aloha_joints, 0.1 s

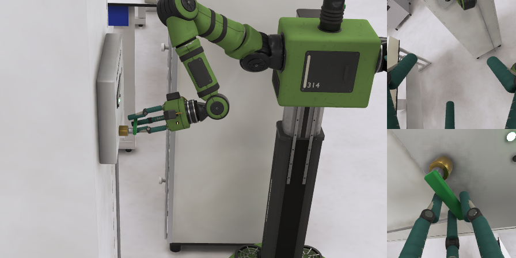R joints -22 131 -14 138 -128 104 68, 293 -556 1134, 0 -97 -26, 0 -26 97, 29. L joints 87 40 -32 103 -61 87 -20, 404 68 1379, 6 -86 -51, -99 3 -17, 102. Torso joints 793. Camera 1785 -480 2052, -85 5 -53, 3 100 4
[1.521, 0.706, -0.553, 1.802, -1.058, 1.517, -0.357, 1.00, -0.388, 2.278, -0.238, 2.414, -2.232, 1.814, 1.179, 0.28, 0.793]

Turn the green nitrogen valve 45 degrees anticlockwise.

[1.520, 0.707, -0.552, 1.801, -1.057, 1.517, -0.358, 1.00, -0.396, 2.300, -0.226, 2.402, -2.197, 1.808, 1.113, 0.19, 0.793]
